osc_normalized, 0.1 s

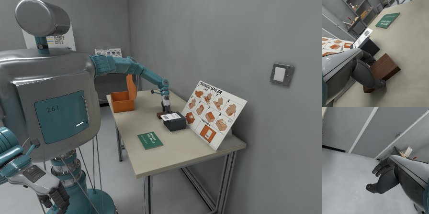R 443 -201 914, 8 3 -100, 95 30 8, 38, tips 15 20 125, 21 73 125, 4 73 125. L 193 656 801, 0 0 -100, -83 56 0, 54, tips 15 -12 124, 21 -81 125, 4 -81 125. Base. Camera 885 -298 1366, -56 73 -40, 79 61 1

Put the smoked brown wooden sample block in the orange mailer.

[0.000, 0.000, 0.000, 0.000, 0.000, 0.000, 0.20, 0.000, 0.000, 0.000, 0.000, 0.000, 0.000, 0.000, 0.000, 0.000, 0.003, -0.002, 0.034, 0.000, 0.000, 0.000, 0.19, 0.000, -0.007, -0.003, -0.002, 0.006, -0.003, 0.000, 0.006, 0.000, 0.000, 0.000, 0.000]
